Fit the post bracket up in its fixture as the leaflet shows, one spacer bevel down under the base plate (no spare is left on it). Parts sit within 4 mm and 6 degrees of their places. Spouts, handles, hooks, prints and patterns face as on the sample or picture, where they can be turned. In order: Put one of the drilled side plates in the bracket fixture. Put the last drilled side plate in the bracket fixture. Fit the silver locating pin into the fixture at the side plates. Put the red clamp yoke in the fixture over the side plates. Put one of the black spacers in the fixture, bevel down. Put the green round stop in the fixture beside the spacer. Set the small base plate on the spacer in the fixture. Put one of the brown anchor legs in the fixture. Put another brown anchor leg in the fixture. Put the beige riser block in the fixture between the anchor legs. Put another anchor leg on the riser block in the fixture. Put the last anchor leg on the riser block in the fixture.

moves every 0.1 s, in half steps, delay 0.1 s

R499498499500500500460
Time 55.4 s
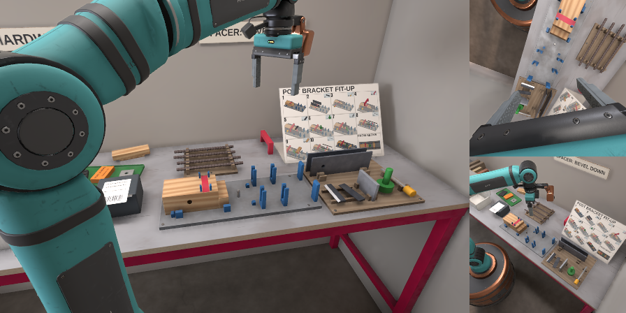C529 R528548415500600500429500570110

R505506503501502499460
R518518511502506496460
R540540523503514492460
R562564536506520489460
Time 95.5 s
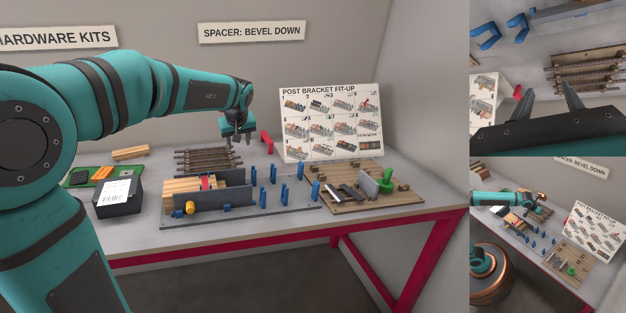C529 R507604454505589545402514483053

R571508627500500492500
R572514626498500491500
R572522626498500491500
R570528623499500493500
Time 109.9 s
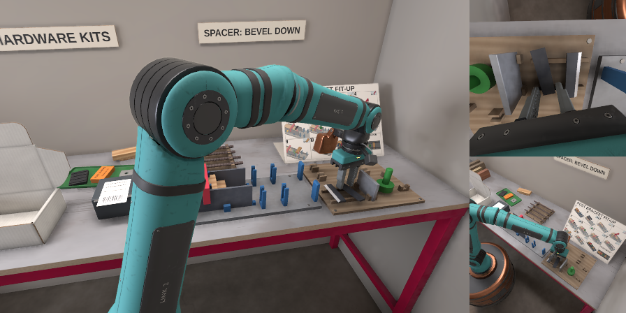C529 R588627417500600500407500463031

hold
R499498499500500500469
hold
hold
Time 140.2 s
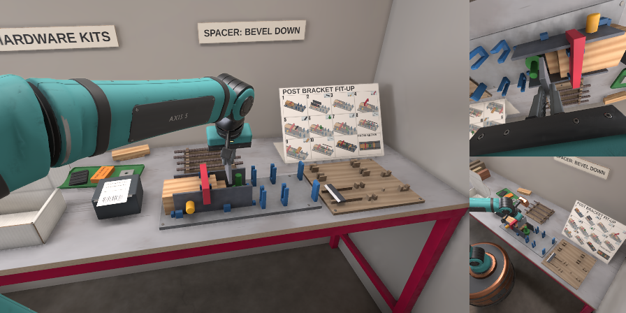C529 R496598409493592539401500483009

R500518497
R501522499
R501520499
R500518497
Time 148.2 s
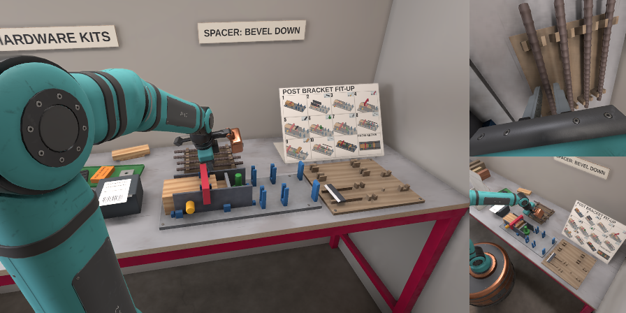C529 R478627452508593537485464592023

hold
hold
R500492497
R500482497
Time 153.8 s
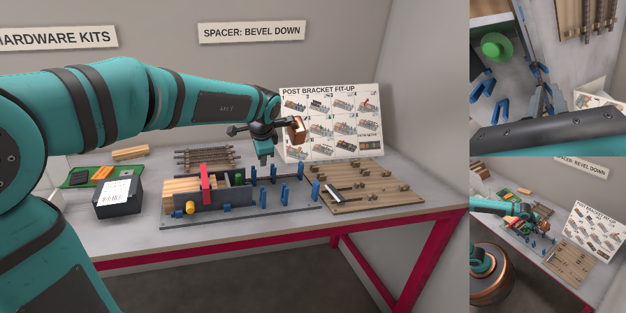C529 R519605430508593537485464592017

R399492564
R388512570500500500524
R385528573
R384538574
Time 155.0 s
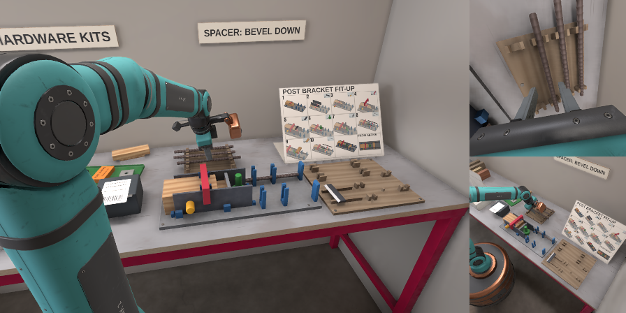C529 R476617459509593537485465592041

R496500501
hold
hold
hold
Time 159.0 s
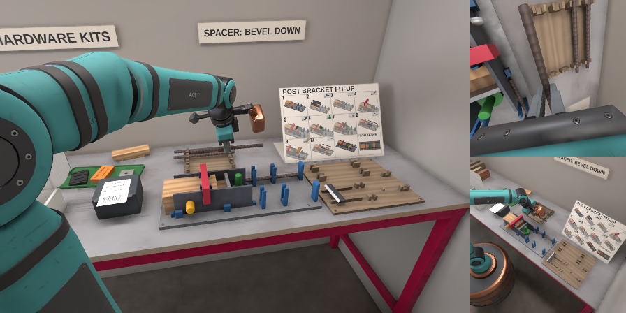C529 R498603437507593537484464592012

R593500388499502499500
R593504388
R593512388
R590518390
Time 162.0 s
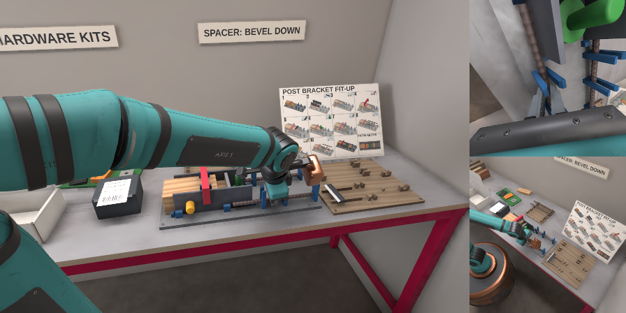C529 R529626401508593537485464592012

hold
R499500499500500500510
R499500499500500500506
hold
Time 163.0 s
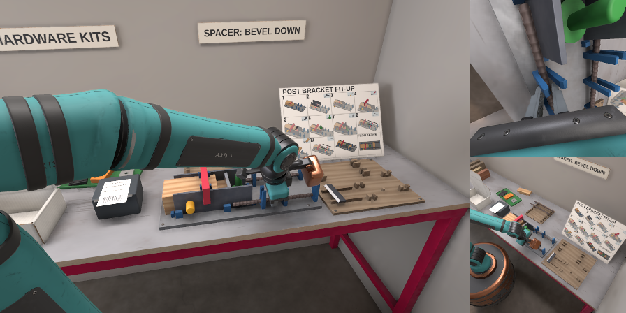C529 R529625400508593537485464592018

R496390487496498496500
R489376497495496494500
R475378509495496491500
R449404527495496491500
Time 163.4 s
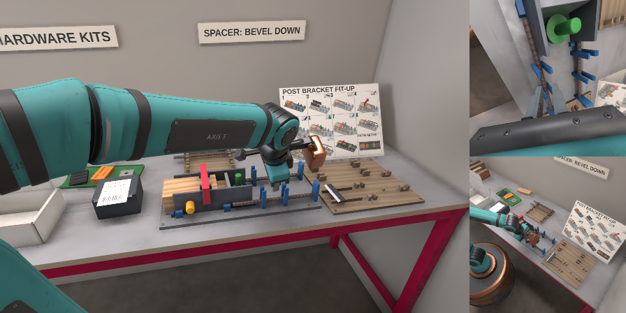C529 R527605400511593535482467593018

R424434544495496491500
R400464560496496493500
R386484567496496493540
R377494572496496493540
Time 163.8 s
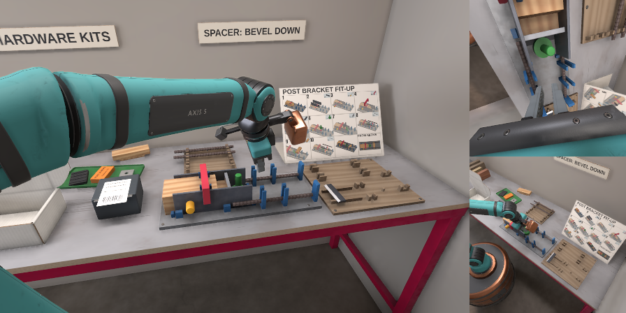C529 R514599407514594532479471593032

R375498574495496491540
R374498575495496491531
R374498575495496491500
R373500574496494493500
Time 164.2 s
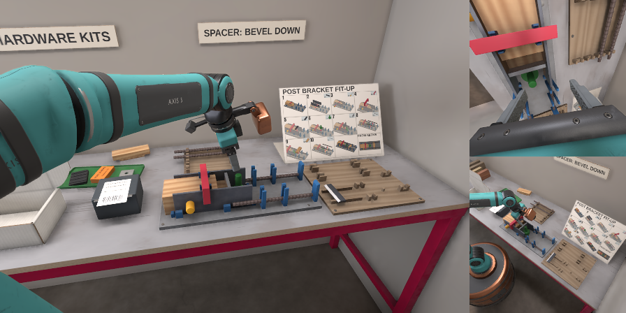C529 R492598421519594529475476594085

R374500572495494494500
R374500572495494494500
R374500575493496493500
R374500575495496491500
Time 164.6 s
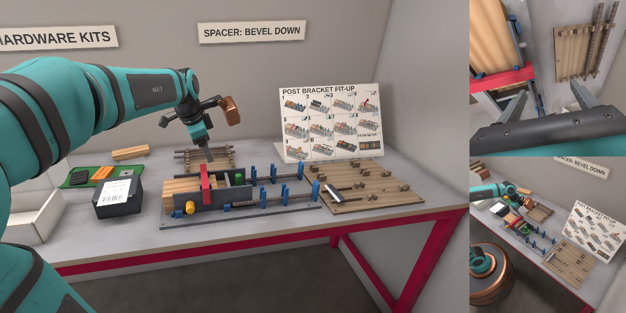C529 R475598431522594527472479594085

R374500575495496491500
R374502572496496493500
R374506572495496494500
R375512574495496494500
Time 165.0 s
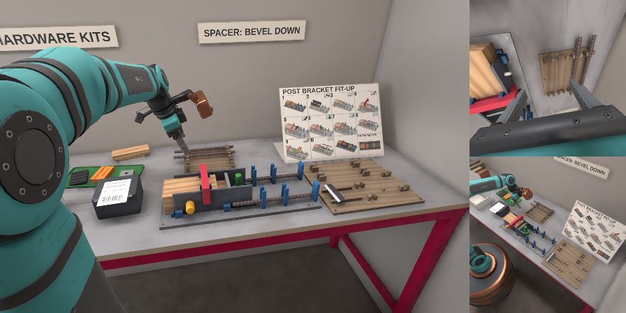C529 R452599445527593525469484594085

R375518574493494493500
R377526572495494491500
R378532571495494491500
R380536570496496493500
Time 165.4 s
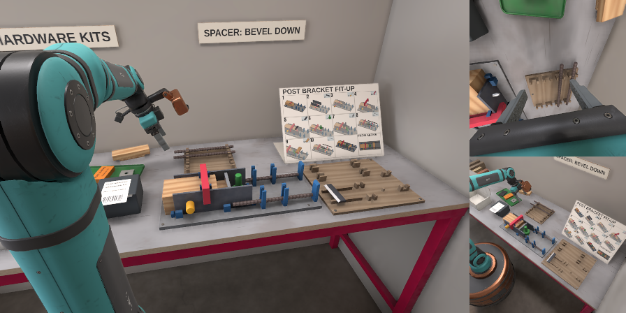C529 R433603457531592522466489593085

R383540567495496494500
R383542567493496493500
R383544567495496491500
R383546567495496491500
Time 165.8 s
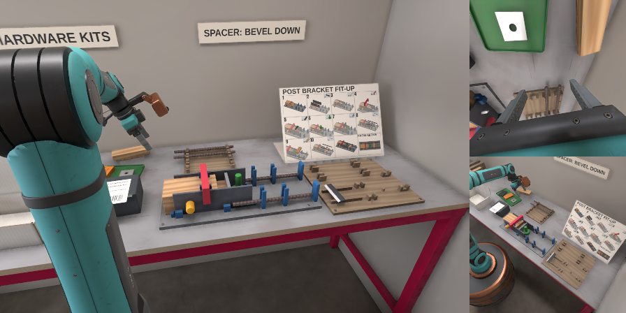C529 R416609467535592520464494593085

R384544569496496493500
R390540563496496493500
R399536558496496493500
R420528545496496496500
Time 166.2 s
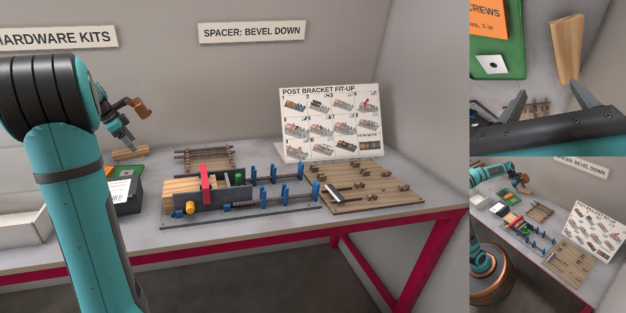C529 R398616478539590518461498592085

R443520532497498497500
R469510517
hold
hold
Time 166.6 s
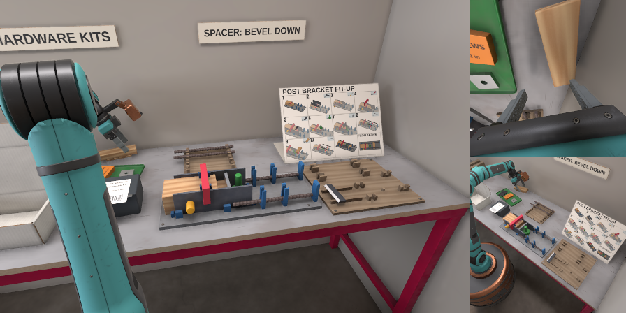C529 R391619482540590517461500592085

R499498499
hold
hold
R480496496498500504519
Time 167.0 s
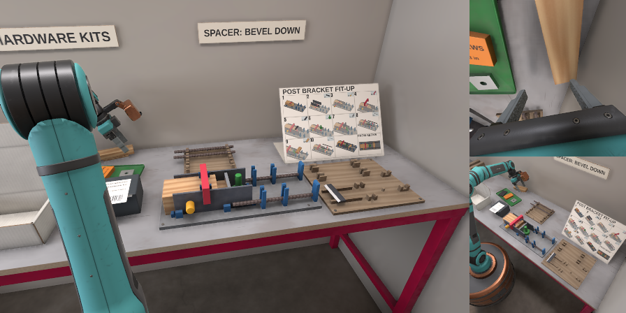C529 R391619482540590517461500592085

R458496492497498508500
R433496488494498514500
R421500487492498518500
R431512489493500517500
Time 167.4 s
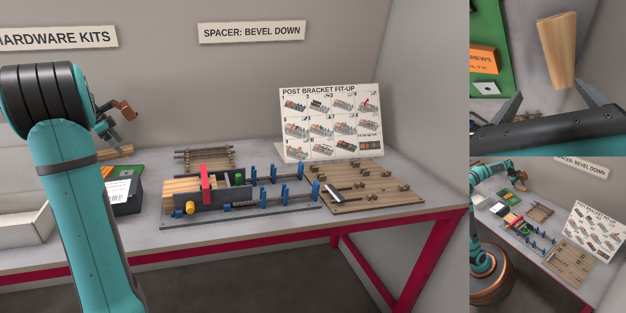C529 R381619481533593515460500592104

R455528492
R480540496
R497546500
R504544502
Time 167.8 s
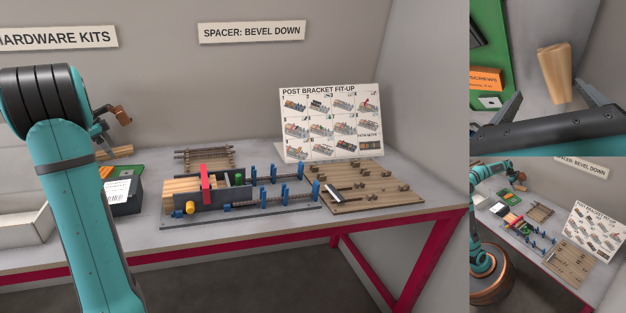C529 R377625480530594514460500592104

R506538500
hold
R503510497
hold
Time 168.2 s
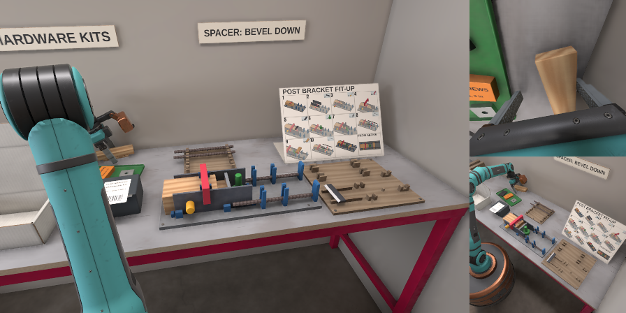C529 R377630481530594513460500592104

hold
hold
R499496499500500500460
R499496499500500500460
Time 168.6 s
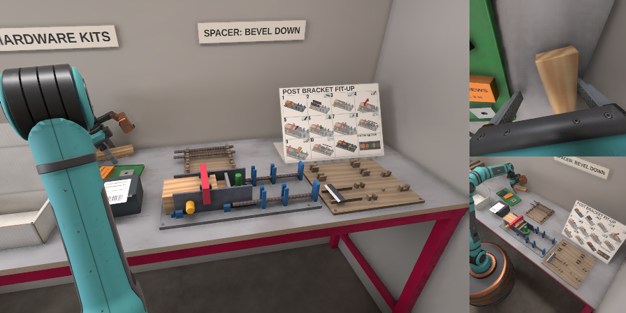C529 R378630481530594513460500592091

R500496497500500500460
R500498497500500500460
R500498497500500500460
R500498497500500500490
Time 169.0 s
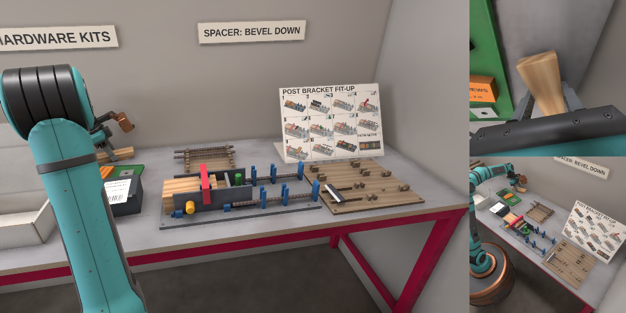C529 R378630481530594513460500592050

R500492497500500500490
R502482493500500500490
R503470492
R505456488
R505452488
R505456488
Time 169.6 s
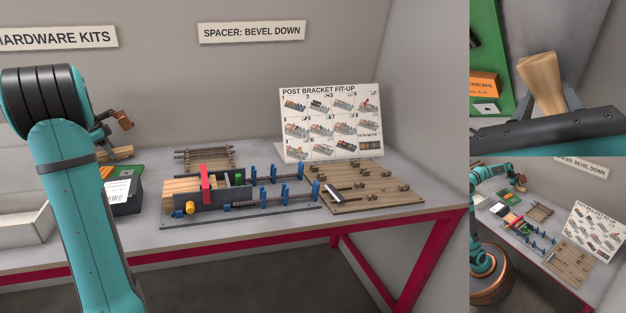C529 R378626480530595513460500592050

R502468490
hold
hold
hold
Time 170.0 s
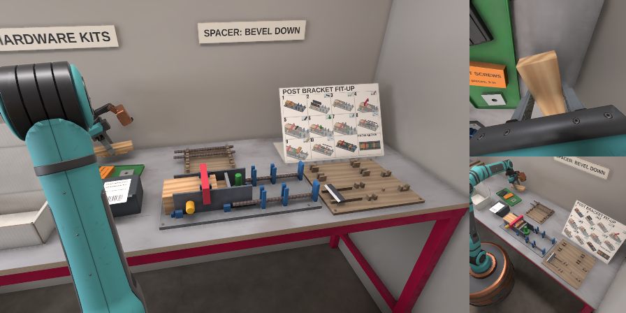C529 R379622479530595513460500592050

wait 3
R502494496
hold
hold
R503476497
R509454495500498500500
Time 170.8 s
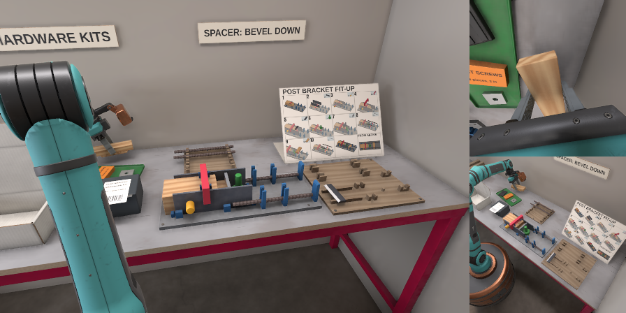C529 R379621478530595513460500592050

R529426485500494500500
R557410473500486500500
R586414461500478500500
R609426451500472500500
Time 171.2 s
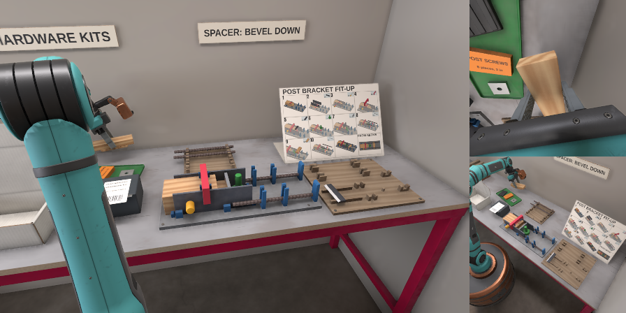C529 R386609475529595515455500589050

R622446445500468500500
R631456442501466499500
R634468440501466499500
R634476440501466499500
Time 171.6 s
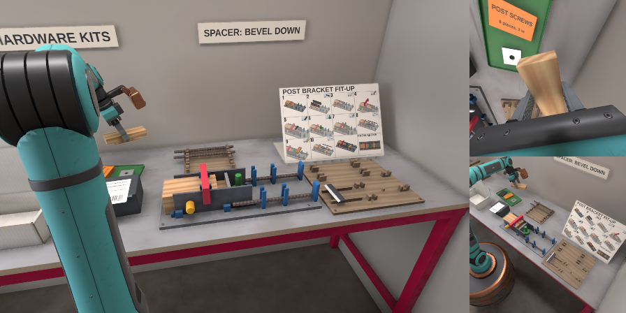C529 R406602467525595520439500579050

R634484440500466500500
R635490438500466500500
R635494438500466500500
R635496438501466499500
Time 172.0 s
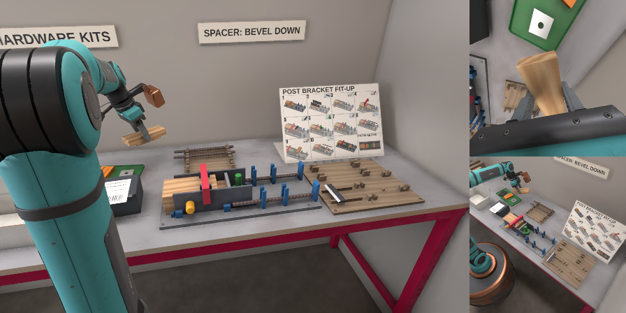C529 R425600459521595524427500568050

R635496438501466499500
R635496438501466499500
R634496437501466499500
R634496437501466499500
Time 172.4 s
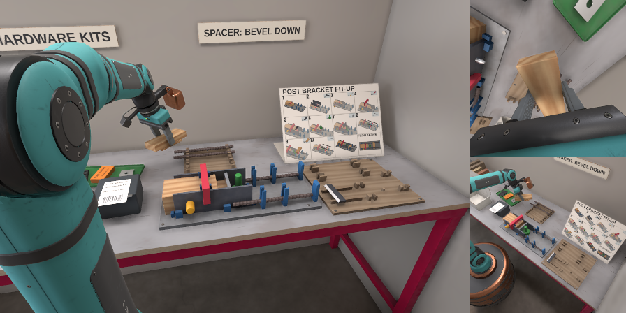C529 R447600449516595528415499552050

R635496438501466499500
R635496438499466499500
R637496437499466499500
R635496438499466499500
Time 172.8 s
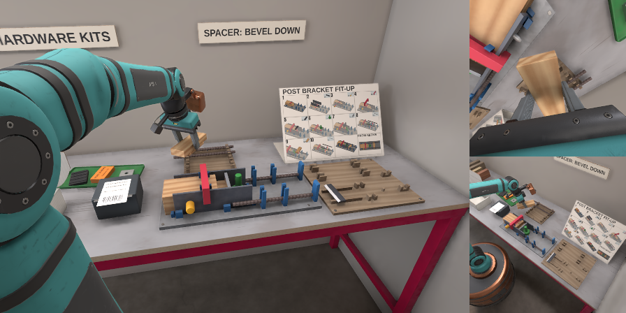C529 R471600439510595531406499533050

R634498437501466499500
R634500437501466499500
R634504437501466499500
R634510437499466499500
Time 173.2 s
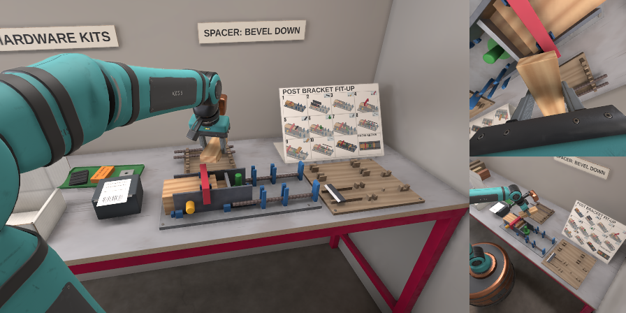C529 R493600429504594533401499514050

R632518438499466499500
R631526439499468499500
R624532443499468499500
R613534447499472499500
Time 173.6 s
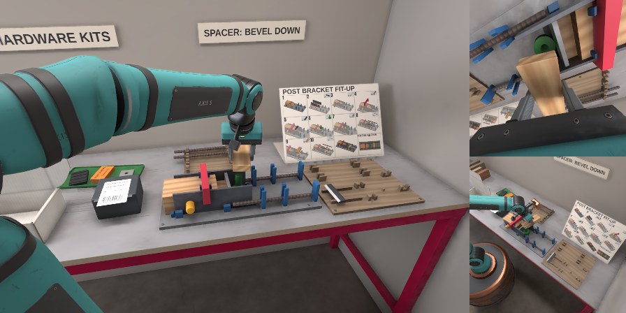C529 R514604419498594533400499496050

R589530458499476499500
R564522470500484500500
R536512484500490500500
hold
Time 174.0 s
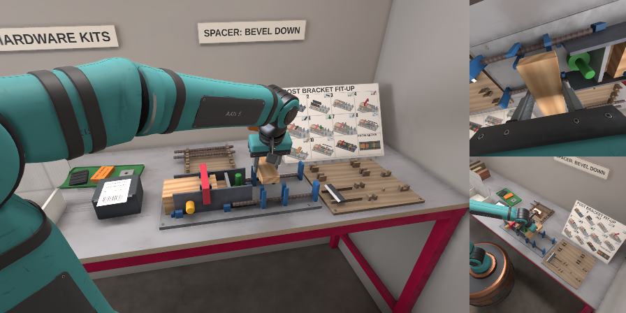C529 R526608414495594532401499485050

R504500496
hold
hold
hold
hold
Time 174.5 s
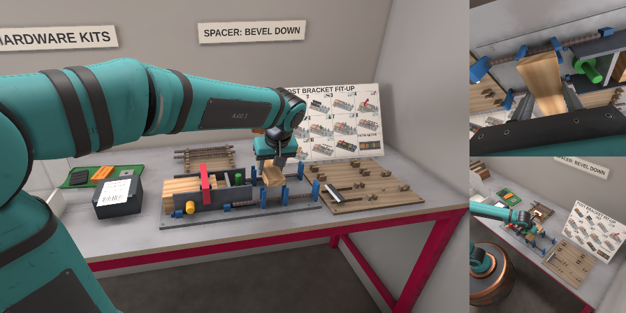C529 R527609413494595532401499484050

hold
R497498500
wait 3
R499508501
R499518501
R500534503499500499500
R499542501
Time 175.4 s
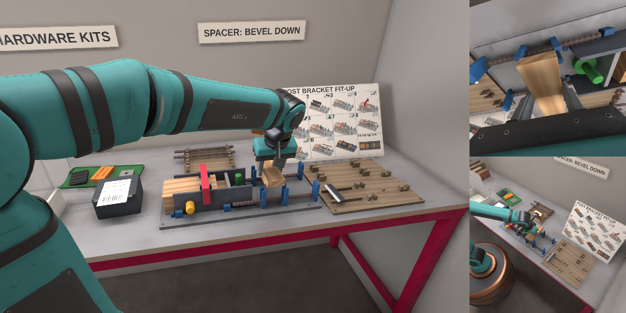C529 R527612414494595532401499484050

R500548500
R499550499
R499546499
R499536499
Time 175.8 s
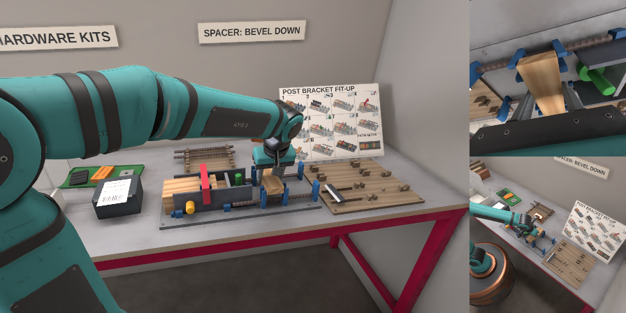C529 R527620414495595531401500484050

hold
R499508499
hold
hold
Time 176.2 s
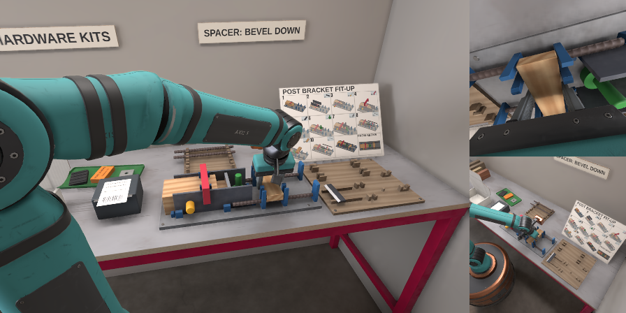C529 R527623414495595532401500484050

R500500500500500500510
R499500499500500500506
hold
R499498499
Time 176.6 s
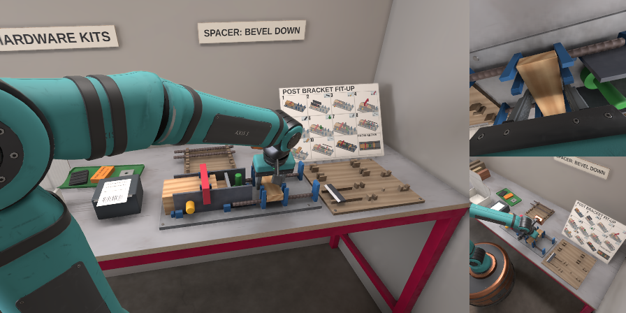C529 R527623414494595532401500484056

hold
hold
R500478497
R499460496500502500500
R490440507500510503500
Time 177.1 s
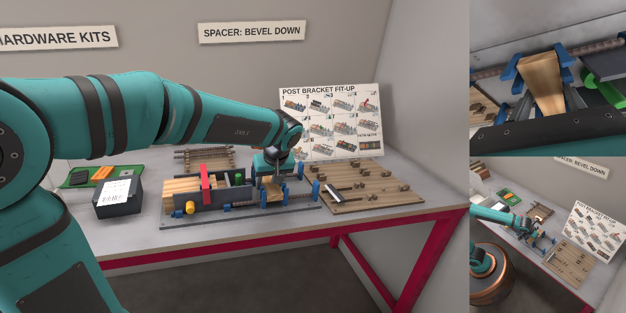C529 R527621414495595532401500484056

R478434520500520506500
R468432539502530509500
R460432552502540511500
R456432558504544513500
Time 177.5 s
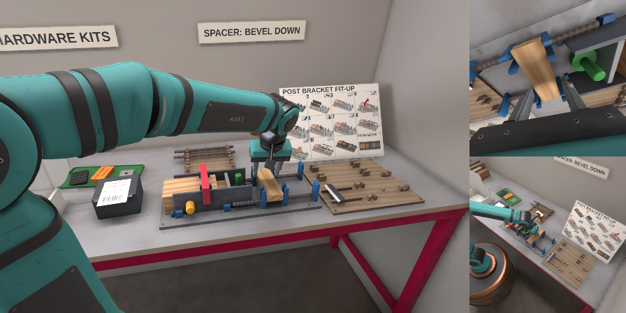C529 R523610419495594533400496498056

R454432563502546514500
R452432564502546514500
R452432564502546514500
R452432564505548514500
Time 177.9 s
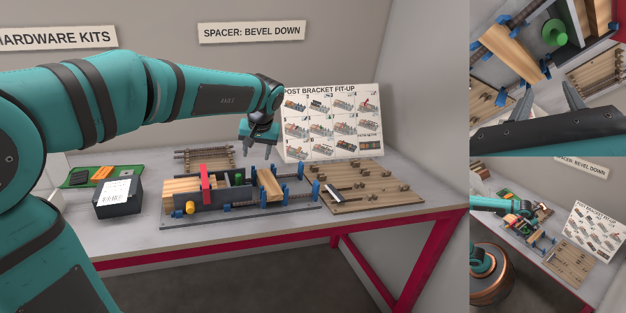C529 R516600429497594535404488524056

R453432561505548514500
R454438560504546513500
R454446560504542513500
R454474560504540513500
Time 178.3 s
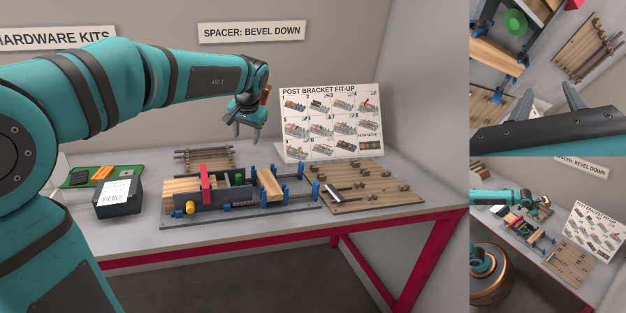C529 R508590439499593537414481547056

R456504558504540513500
R456534558504542513500
R455552561504544513485
R454560563502546514500
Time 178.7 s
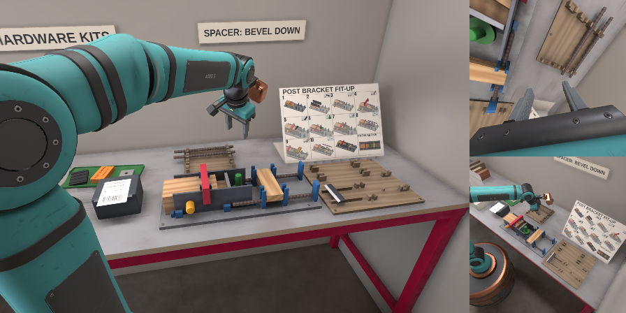C529 R501594450502592538431474568042

R453562561502546514500
R454562560502546514500
R454562560504546513500
R454562560505548514500
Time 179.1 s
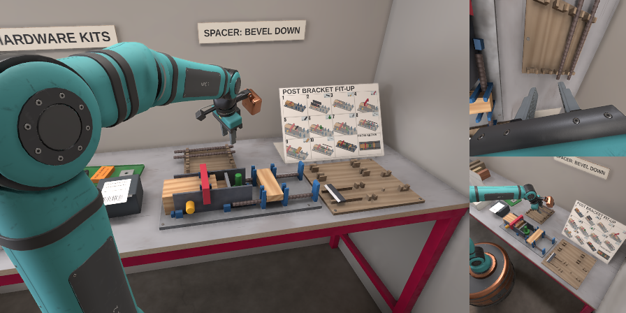C529 R494603459504592538450469581041

R454562560505546514500
R457558557504544513500
R460552552502540511500
R469540541501532510500
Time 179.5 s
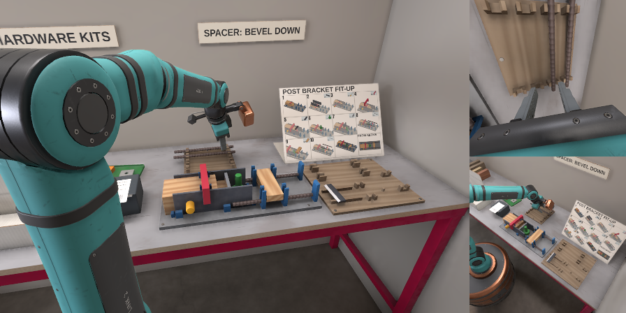C529 R487613469507592538474465590041

R477530528501522507500
R488516513501512504500
hold
hold
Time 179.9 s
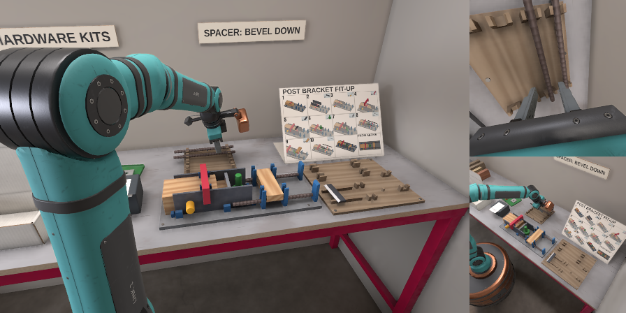C529 R484618473508592538484464592041

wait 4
R502496496
hold
hold
R503510503500500500481
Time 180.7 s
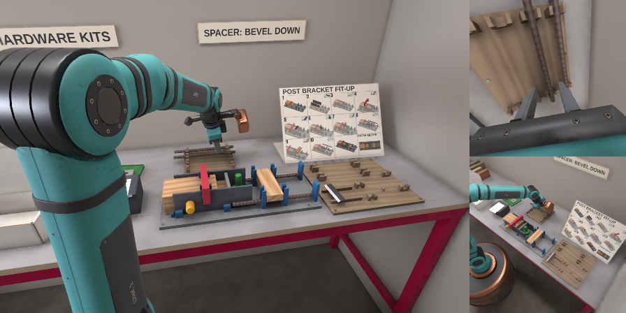C529 R485618473508592538485464592041

R504524510
R503538516
R503546519501502501500
R503540516
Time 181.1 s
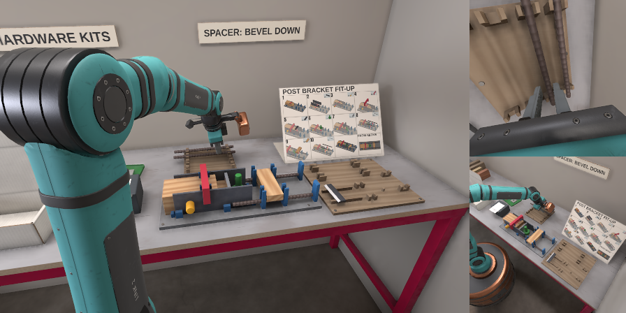C529 R485623475508592538485464592022

R502532511
R503518506
hold
hold
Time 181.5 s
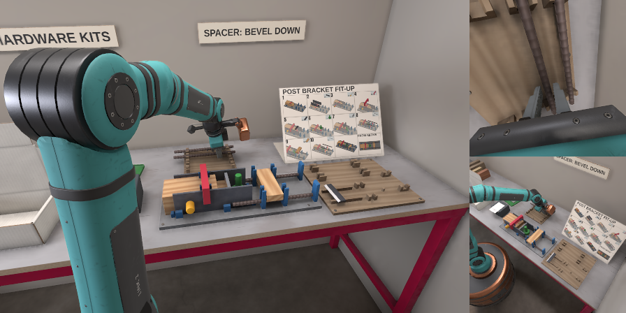C529 R485627477508592538486463592022

hold
R501496499500500500477
hold
hold
hold
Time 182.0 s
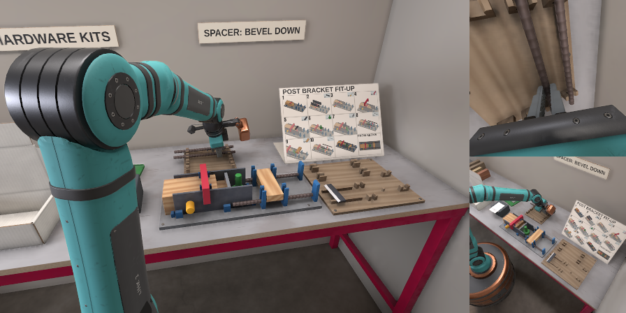C529 R486627477508592538485463592012

R500492497
R500482497
R499466499
R497452497
R499448499
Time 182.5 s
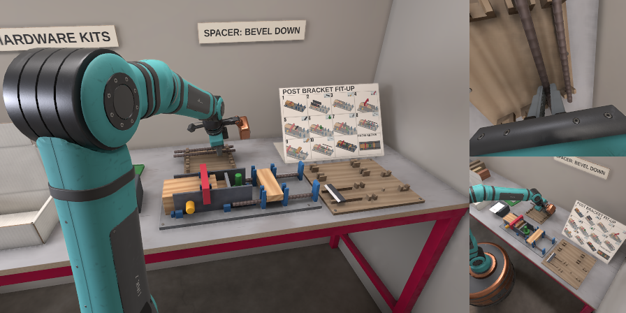C529 R486624477508592538485463592012

R500454497
R500466497
hold
hold
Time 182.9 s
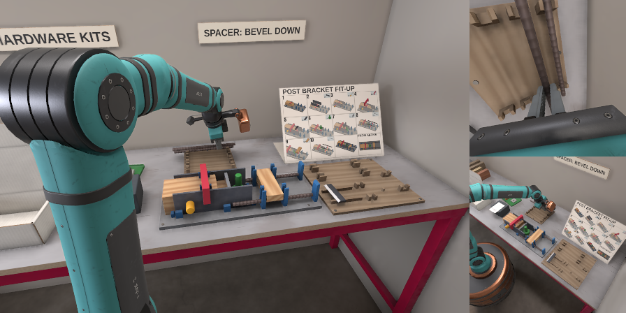C529 R486618477508592538486463592012

hold
hold
R512490487
R527484473
R554472452
